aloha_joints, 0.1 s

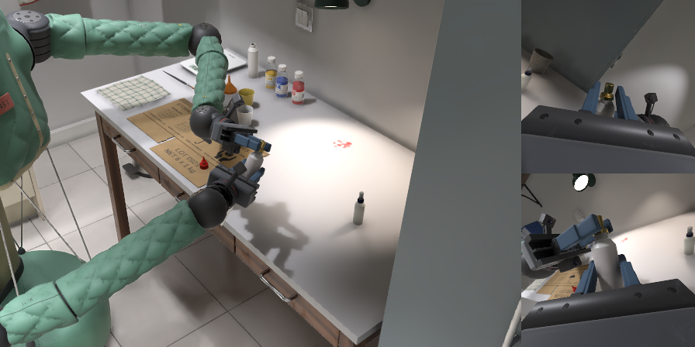R joints 52 45 -51 103 121 -35 140, 828 -73 188, 26 96 -11, 93 -28 -22, 37. L joints 79 37 -88 114 -21 -44 -56, 846 -56 243, 83 -55 11, -54 -72 44, 28. Torso joints 529. Camera 1090 -1217 1014, -17 80 -58, 98 21 1
[1.373, 0.646, -1.535, 1.990, -0.359, -0.759, -0.975, 0.25, 0.916, 0.777, -0.888, 1.805, 2.114, -0.611, 2.444, 0.34, 0.529]

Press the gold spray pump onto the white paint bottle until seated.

[1.482, 0.663, -1.603, 1.988, -0.156, -0.682, -1.038, 0.25, 0.916, 0.776, -0.889, 1.804, 2.114, -0.612, 2.444, 0.30, 0.529]
